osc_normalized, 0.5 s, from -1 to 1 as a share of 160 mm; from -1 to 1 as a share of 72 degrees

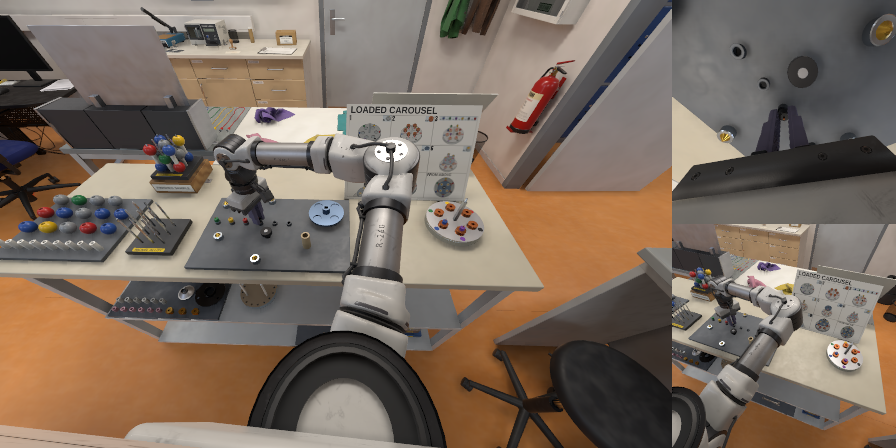R 692 281 40, 0 0 -100, -95 31 0, 13. Base. Camera 248 6 544, 66 5 -75, 8 -100 0

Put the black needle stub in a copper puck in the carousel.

[-0.014, -0.371, 0.240, 0.000, 0.000, 0.000, 1.00, 0.000, 0.000, 0.000]
